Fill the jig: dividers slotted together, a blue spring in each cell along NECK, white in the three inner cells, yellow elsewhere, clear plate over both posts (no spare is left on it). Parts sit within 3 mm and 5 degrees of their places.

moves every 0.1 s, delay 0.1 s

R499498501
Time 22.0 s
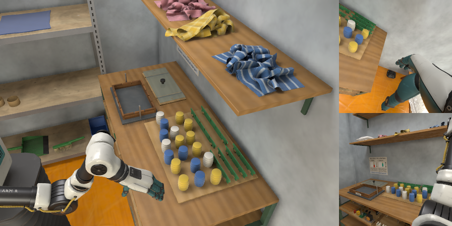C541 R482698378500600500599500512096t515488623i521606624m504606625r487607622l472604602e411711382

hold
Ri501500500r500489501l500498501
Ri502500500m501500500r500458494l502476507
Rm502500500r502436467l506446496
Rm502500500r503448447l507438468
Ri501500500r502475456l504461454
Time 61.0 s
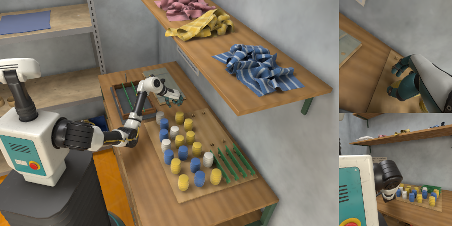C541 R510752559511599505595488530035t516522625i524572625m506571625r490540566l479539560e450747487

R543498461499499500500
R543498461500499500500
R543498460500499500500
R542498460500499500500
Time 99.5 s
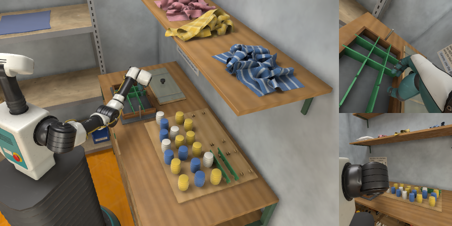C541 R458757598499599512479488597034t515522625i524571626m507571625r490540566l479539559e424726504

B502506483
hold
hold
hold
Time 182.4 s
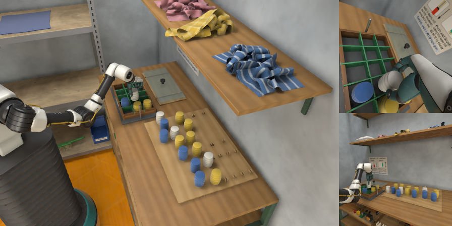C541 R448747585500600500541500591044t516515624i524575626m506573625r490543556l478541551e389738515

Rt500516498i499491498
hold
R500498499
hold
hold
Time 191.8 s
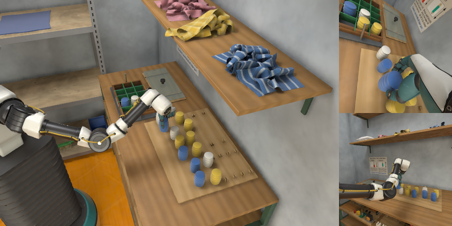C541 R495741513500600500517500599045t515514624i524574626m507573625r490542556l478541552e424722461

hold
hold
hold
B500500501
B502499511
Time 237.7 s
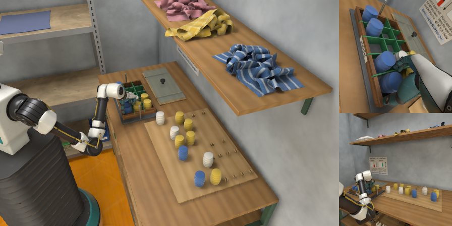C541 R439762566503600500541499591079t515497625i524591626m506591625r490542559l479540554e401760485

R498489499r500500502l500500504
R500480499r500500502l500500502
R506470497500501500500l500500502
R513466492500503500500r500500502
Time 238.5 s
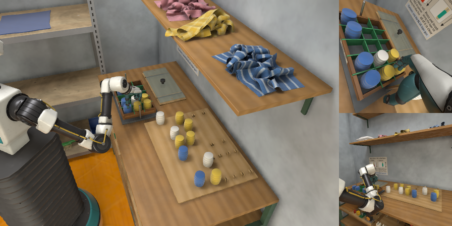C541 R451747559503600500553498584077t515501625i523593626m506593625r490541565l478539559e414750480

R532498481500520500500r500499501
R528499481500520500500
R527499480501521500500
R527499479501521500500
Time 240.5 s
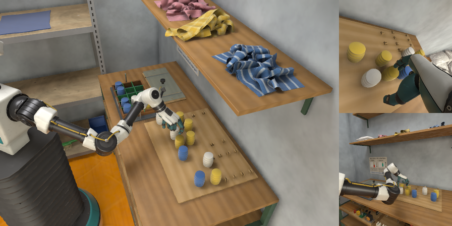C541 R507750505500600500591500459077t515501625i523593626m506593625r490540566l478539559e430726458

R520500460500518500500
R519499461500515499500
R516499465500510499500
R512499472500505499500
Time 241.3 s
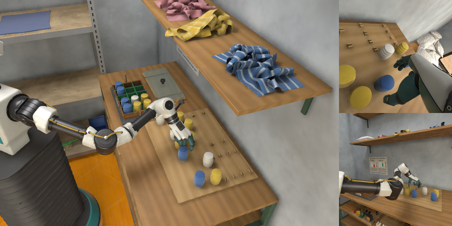C541 R520751482500600500577500437077t515501625i523593626m506593625r490540566l478539559e432718454

hold
hold
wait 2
R496498500
hold
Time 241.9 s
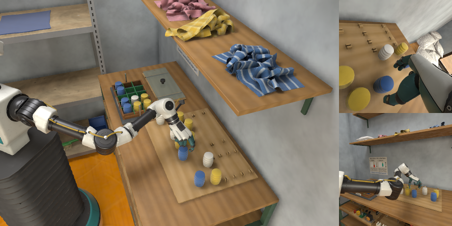C541 R520751482500600500577500437077t515501625i523593626m506593625r490540566l478539559e432718454

hold
R498498499
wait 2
R498509499t500504500i500497500m500495500
R498520498
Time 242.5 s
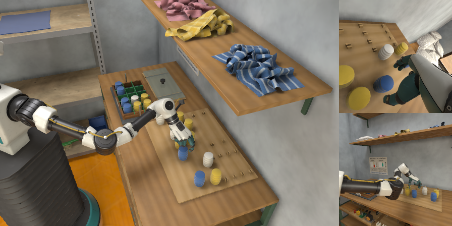C541 R520751482500600500577500437077t515501625i523592626m506593625r490540566l478539559e432717453

R498525498i500497500m500495500
R499522498t499504500i500497500m500495500
R498517499t499504500i500497500m500495500
R498511500i500497500m500495500
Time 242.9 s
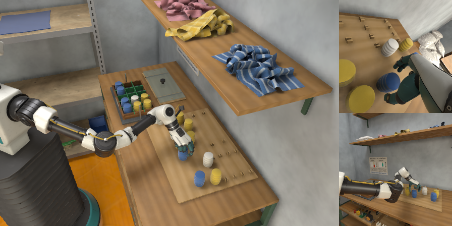C541 R520761481500600500577500437067t515506625i523588626m506586625r490540566l478539559e431721453

R498504500t500503500i500497500m500495500
Rt500504500i500497500m500495500
R498498499i500496500m500495500
Rt500504500i500496500m500495500
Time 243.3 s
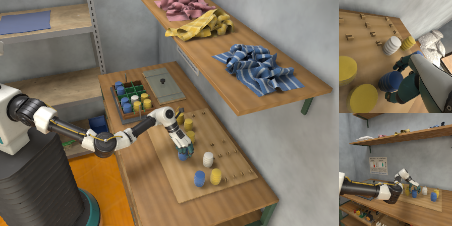C541 R520763481500600500577500437059t515509625i523585626m506581625r490540566l478539559e430723454

R498498499t500504500i500496500m500495500
Rt500504500i500496500m500495500
Rt500504500i500495500m500495500
Rt500499500i500495500m501500500
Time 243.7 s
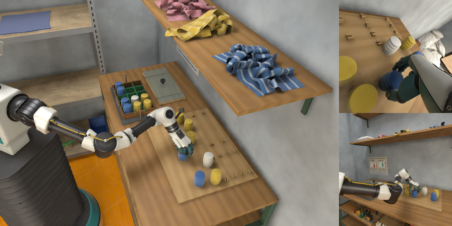C541 R520763481500600500577500437049t515513625i523580626m506575625r490540566l478539559e430723454

Ri500495500m500501500
Ri500494500
Ri500494500
Rt500504499i500498499m500498499
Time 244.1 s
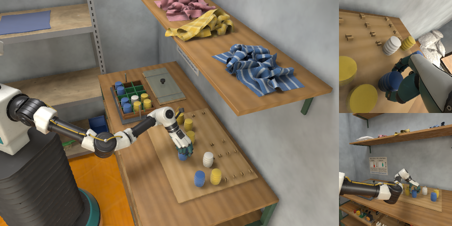C541 R520763481500600500577500437048t515512625i523574626m506575626r490540566l478539559e430723454

Rt501511499i500498499m500495499r500500498l501500499
Rt501517498i500495498m500493498r500500497l501500497
Ri499493499
Rt501515498i499491498m500492498r500500497
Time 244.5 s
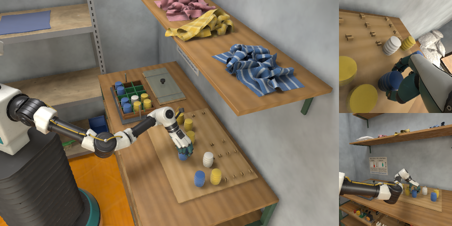C541 R520763481500600500577500437045t515514624i524575625m506573625r490540564l479540558e430723454

Rr500500497l500500498
Rl500500498
Rr500500497l500501498
hold
R498496499i499492499r500501497l500501498
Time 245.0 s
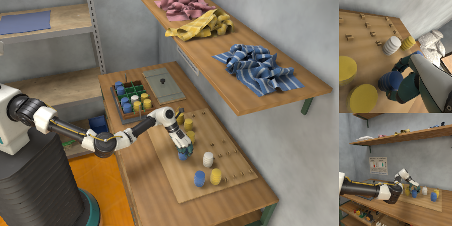C541 R520763481500600500577500437044t515514624i524574625m506572625r490540560l479540555e430723454

R498489499
R498479499
R497468500r500501498l500501498
R495460503
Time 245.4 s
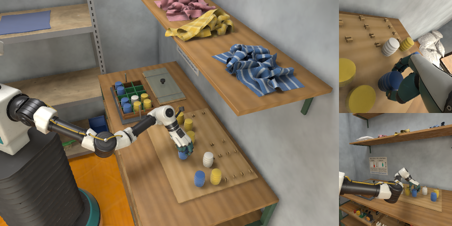C541 R520760481500600500577500437044t515514624i524574625m506573625r490541558l478541553e431721453

R489456515501498500500
R482459528500496500500r499502499
R475469540500492500500
R471480547500488500500
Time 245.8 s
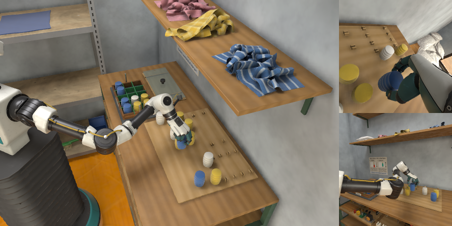C541 R518746485500600500578500438044t515514624i524574625m506573625r490541556l478542551e433717454

R470488550500485500500
R470492550500485500500
R470494550500485501500
R469494551500484501500
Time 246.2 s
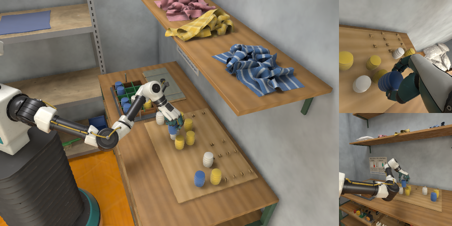C541 R505739506501600500589499454044t515514624i524574625m506573625r490543556l478542551e431725464

R467494551500483500500
R466494550500483500500
R465493549500483500500
R465493549501483500500
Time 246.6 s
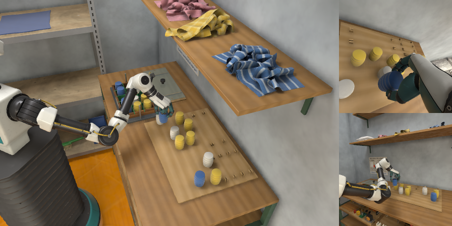C541 R494737523500600500596500472044t515514624i524574625m506573625r490543556l478542551e426734480

R464494548501482500500
R463494547500482500500
R462493546500481500500
R461493545500481500500
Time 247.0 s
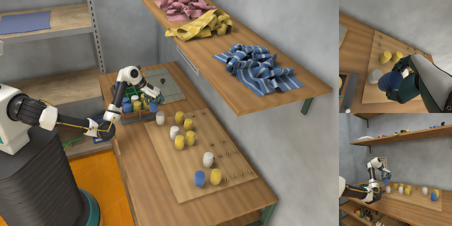C541 R478735545500600500600500500044t515514624i524574625m506573625r490543556l478542551e417740497

R459493544500480500500
R458493543500480500500
R457494542500480500500
R457494540501481500500
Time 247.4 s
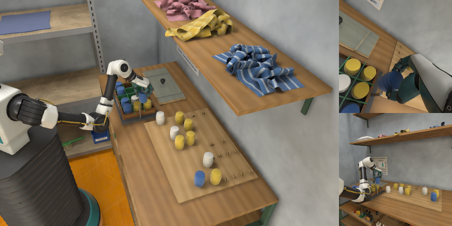C541 R462733563501600500596500527044t515514624i524574625m506573625r490543556l478542551e406743513

R456494540501482500500
R456494540500484500500
R455498540500487501500
R456503539500490501500
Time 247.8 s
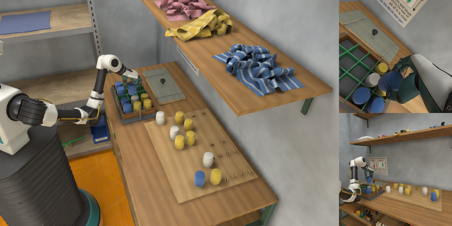C541 R445731579501600500587499550044t515514624i524574625m506573625r490543556l478542551e391743526

R462513533500494500500
R471522524500497500500t502515498
R483528513
R493527505
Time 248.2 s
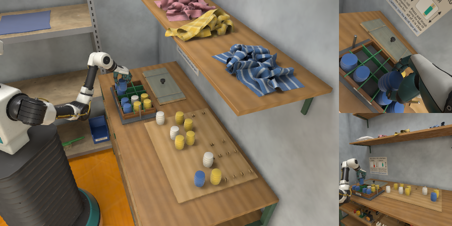C541 R430736592500600500581500558044t515514624i524574625m506572625r490543556l478542551e376743533

R498522501501500500500
R499515500
R498508500
hold
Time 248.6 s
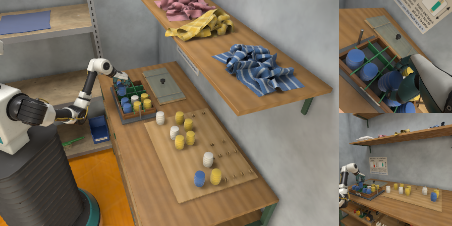C541 R428746594500600500581500558044t516514624i524574625m506572625r490543556l478542551e373748529

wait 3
R499498499
R500498499
hold
hold
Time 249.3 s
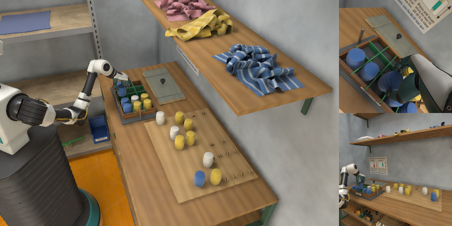C541 R428747594500600500581500558044t516514624i524574625m506572625r490543556l478542551e373748529

hold
R499502499499500499500
R498507499498500498500
R498514499
R498518499499500499500
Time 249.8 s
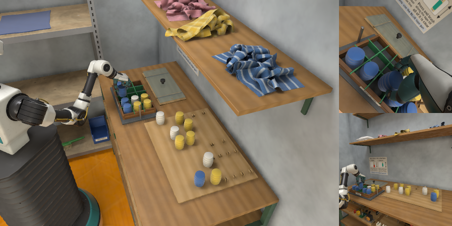C541 R428749594501600499581500558044t516514624i524574625m506572625r490543556l478542551e372749529

R499521499
R499521500
R499518500
R499513500
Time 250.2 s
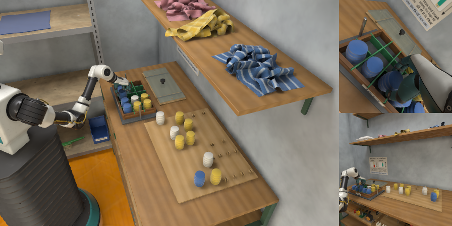C541 R428756593502600498581500558044t516514624i524574625m506572625r490543556l478542551e371753525

R499509499t500515498
R498506499
hold
hold
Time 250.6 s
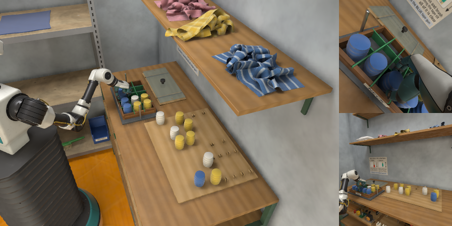C541 R428762593502600498581500558044t515514624i524574625m506572625r490543556l478542551e370755523

R499499500t500512499i499494500m500495499
Rt500504500i500498500m500498500
Rt500499500i500501500m500501500
Rt500497500i500503500m500503500
Rt500495500i500505500m500505500
Rt501484500i500518500m500521500r500498504l501498502
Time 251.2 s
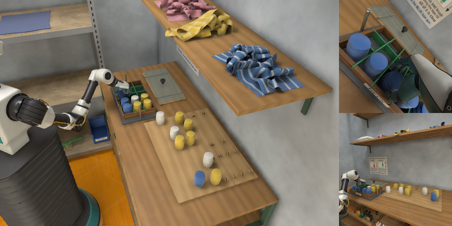C541 R428762594502600498581500558049t515512624i524576626m506575625r490543556l478542551e370754523

Rt501488500i500516500m500517500r500499504l500499503
Rt500494500r500498507l501498506
R498496499
R498489499r500500504l500499502
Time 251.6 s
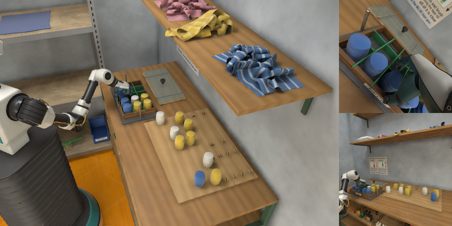C541 R428762594502600498581500558078t515500625i524592626m506592625r490541561l478540555e370755523

R499479500r500500502l500500502
R500468499r500500502
R502462496r500500502
R513460486500502500500r500500502l501500502
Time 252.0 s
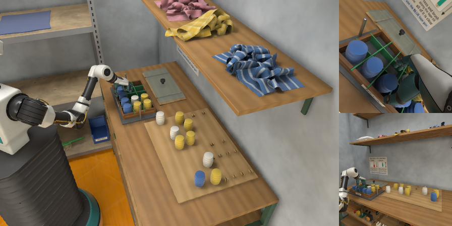C541 R429754593502600498581500558077t515501625i524592626m506592625r490541565l478539558e371752526

R525465474500503500500
R535477464500505500500
R539490460500507500500
R541499458500509500500
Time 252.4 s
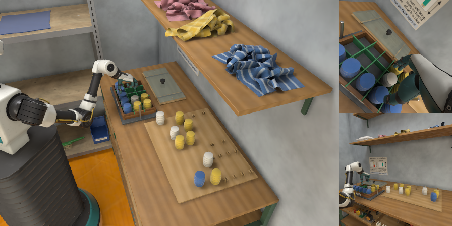C541 R440743583502600498584500554077t515501625i524592626m506592625r490541566l479539560e382748525

R541502458501509500500
R541503458501509500500
R541503458500510500500
R541503458500510500500
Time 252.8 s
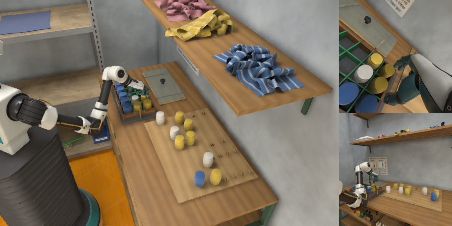C541 R457744567501600499590499543077t515501625i524592626m506592625r490541566l479539560e399750510

R541504459500509500500
R541503458501509500500
R541503458501509500500
R541503458501510500500
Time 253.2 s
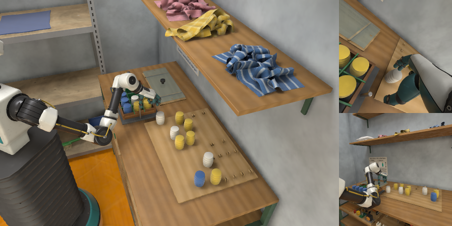C541 R474746551500600499595500531077t515501625i524592626m506592625r490541566l479539560e414747491

R541503458500510500500
R541503459500509499500
R541502459500509499500
R537502462501508500500
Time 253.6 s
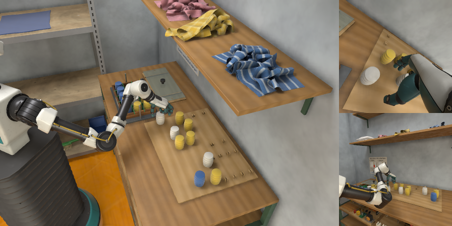C541 R492749534500600499598500518077t515501625i524592626m506592625r490541566l479539560e425737472

R533501466501507500500
R526501472
R520501478500502499500
R515500484
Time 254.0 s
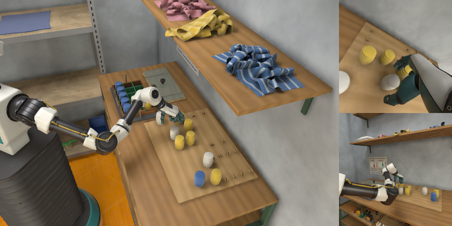C541 R505750522500600500599500510077t515501625i524592626m506592625r490541566l479539560e429728461

R511500488
R506499493
R501498497
hold
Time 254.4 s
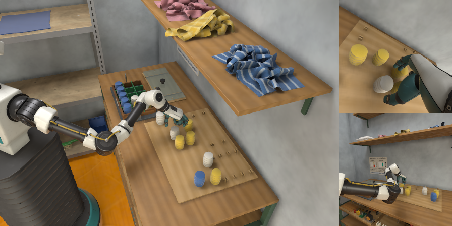C541 R509751518500600500600500510077t515501625i524592626m506592625r490541566l479539560e431725458

hold
hold
hold
R499509500t500504500i500496500m500495500
R499520500
